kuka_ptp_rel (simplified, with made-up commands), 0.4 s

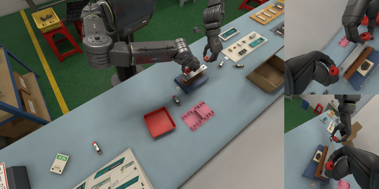R joints 104 28 -105 95 107 -44 -9, 519 16 133, 0 0 -100, 32 95 0, 21, tips 12 22 104, 20 55 105, 5 57 105, -9 34 47, -18 34 43. L joints 116 49 -116 115 70 -54 59, 535 155 136, 0 0 -100, -97 26 0, 22, tips 13 -21 104, 21 -55 105, 6 -56 105, -9 -35 47, -18 -35 43. Torso joints 646. Base. Camera 703 -424 675, -36 28 -89, 63 77 -1

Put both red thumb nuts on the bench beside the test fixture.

R: PTP_REL {A1 1.08, A2 0.20, A3 -8.98, A4 19.17, A5 -38.01, A6 2.77, A7 51.07}
R: GRIP(6.2)
R: SET_thumb({thumb_x 0.5, thumb_y 5.3, thumb_z -1.9})
R: SET_index({index_x 0.0, index_y -1.2, index_z -0.1})
R: SET_middle({middle_x 0.0, middle_y -2.3, middle_z -0.9})
L: PTP_REL {A1 -4.24, A2 11.20, A3 -5.95, A4 6.51, A5 -9.13, A6 7.34, A7 -5.38}
L: GRIP(7.1)
